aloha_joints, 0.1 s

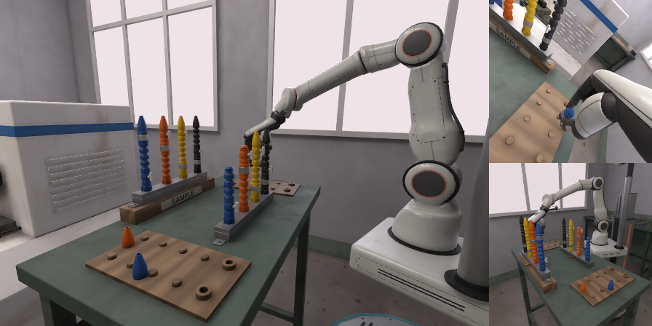R joints -4 5 107 16 43 -54, 630 115 910, 0 1 -100, 87 49 0, 10, tips 21 43 176, 22 86 178, 9 62 94, -14 58 84, -30 58 76. Torso joints 352. Base. Camera -69 804 1108, 73 -65 -20, -66 -75 1
[-0.061, 0.089, 1.870, 0.275, 0.744, -0.947, 0.07, 0.021, 0.043, 0.176, 0.022, 0.086, 0.178, 0.009, 0.062, 0.094, -0.014, 0.058, 0.084, -0.030, 0.058, 0.076, 0.352, 0.000, 0.000, 0.000]

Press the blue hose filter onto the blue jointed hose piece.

[-0.154, 0.044, 1.838, 0.129, 0.787, -0.752, 0.00, 0.022, 0.057, 0.173, 0.024, 0.073, 0.174, 0.009, 0.062, 0.091, -0.014, 0.059, 0.081, -0.030, 0.059, 0.073, 0.352, 0.000, 0.000, 0.000]
